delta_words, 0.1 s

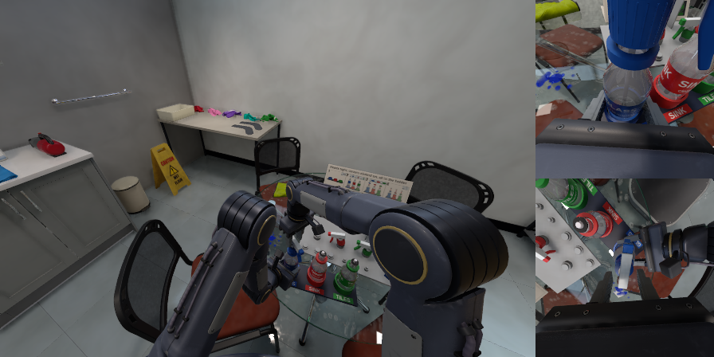R 93 538 392, 0 100 1, -81 0 -59, 40. L 92 698 391, 56 55 62, 74 0 -67, 57. Base. Camera 758, 0 57 82, 100 0 0

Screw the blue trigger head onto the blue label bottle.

R up 15 ccw 23 L right 0 close 6 B500500500
